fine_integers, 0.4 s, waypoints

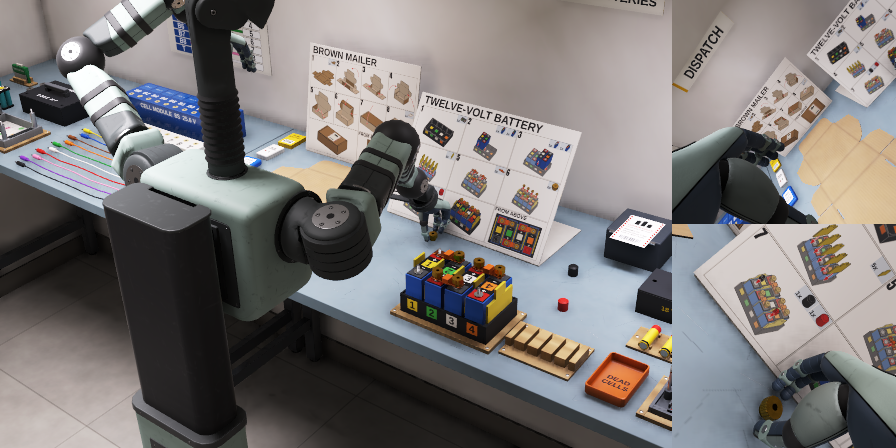R 646 -9 19, 1 0 -100, 100 0 1, 32, tips 12 17 105, 20 61 106, 5 62 106, -9 34 55. L 435 360 400, 0 0 -100, -100 0 0, 81, tips 13 10 103, 18 -89 104, 3 -89 105, -11 -90 102. Base. Camera -854 -1016 1087, 66 57 -50, 63 -78 -6
64614,-893,1918,22206,22163,98,3185,1229,1730,10491,1968,6148,10579,498,6201,10558,-851,3373,5541,43536,35970,40025,22195,-22200,-17,8060,1262,1030,10331,1773,-8901,10426,338,-8950,10526,-1054,-9013,10209,0,0,0

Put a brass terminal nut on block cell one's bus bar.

64566,-901,1934,22199,22155,106,2833,1228,2126,10491,1968,5850,10579,498,6003,10558,-853,3372,5551,43450,36011,40033,22196,-22197,-13,8060,1262,1030,10331,1773,-8901,10426,338,-8950,10526,-1054,-9013,10209,0,-1,-2
